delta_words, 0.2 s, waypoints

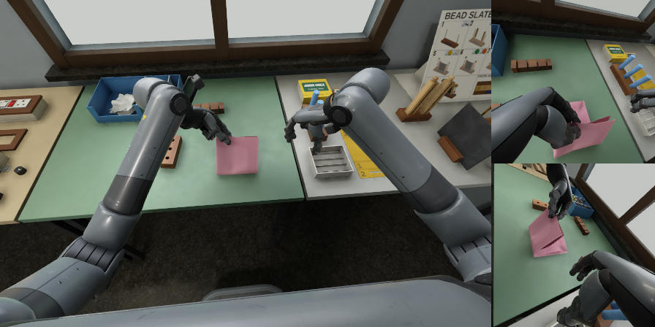R 161 484 401, 6 99 -12, -68 13 72, 64, tips 17 6 123, 27 86 125, 6 87 125, -13 40 66. L -53 480 412, 68 64 -37, 3 -52 -85, 0, tips 16 -39 123, 24 -54 124, 6 -55 124, -13 -42 61. Base. Camera 1363, 0 83 57, 100 0 0

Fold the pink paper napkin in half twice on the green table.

R right 4 up 2 near 1 tipaway 2 cw 3 tipright 1 open 1t500500500i500500500m500500500r500500500 L left 1 down 12 away 15 tipnear 10t500499500i500500500m500500500r500500500 B500500500
